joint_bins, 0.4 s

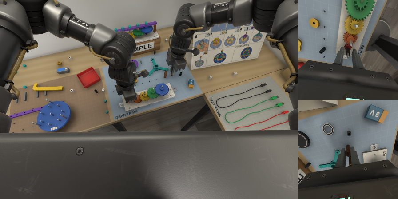R joints 92 12 -122 84 -59 6 -124, 551 -133 39, 0 0 -100, -95 -30 0, 16. L joints 92 8 -116 118 -66 -10 124, 388 86 55, 0 0 -100, -95 -30 0, 25. Torso joints 776. Base. Camera 111 0 629, 42 0 -91, -1 -100 0

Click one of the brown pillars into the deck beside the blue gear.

128 128 128 129 128 128 128 0 129 128 129 129 128 129 129 57 128 128 128 128
